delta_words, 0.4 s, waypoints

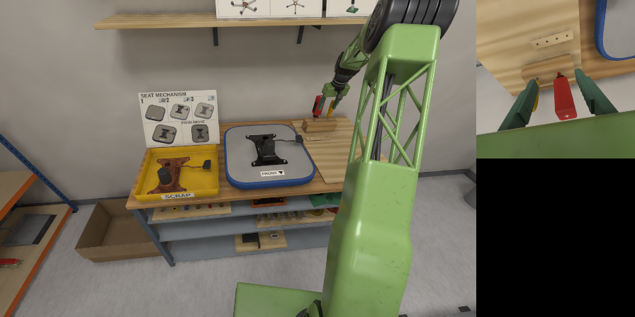R 475 526 944, -2 98 19, -99 1 -12, 68. Base. Camera 1534, 0 69 72, 100 0 0

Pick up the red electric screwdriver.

R left 12 down 48 away 83 tipaway 1 tipright 1 B500500500
